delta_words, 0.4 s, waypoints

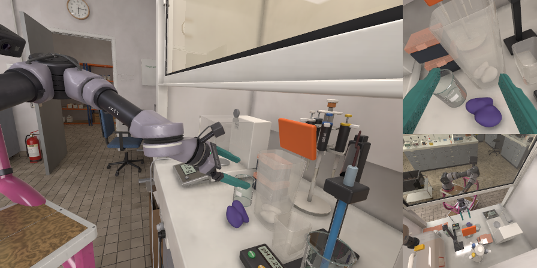R 123 221 468, 82 45 35, 15 43 -89, 80. Camera 404, 1 24 97, 100 -6 0

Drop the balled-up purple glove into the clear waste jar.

R left 30 down 69 away 2 tipnear 21 ccw 15 tipleft 6
